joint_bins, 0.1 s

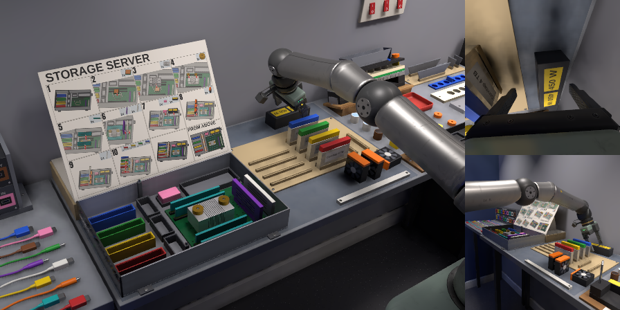R joints 3 75 3 30 -29 65 -87, 816 -118 37, 19 -40 -89, 98 12 15, 108. Torso joints 533. Camera -227 790 825, 68 -46 -57, -53 -85 4

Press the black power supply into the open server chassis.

128 128 128 128 128 128 128 251 128
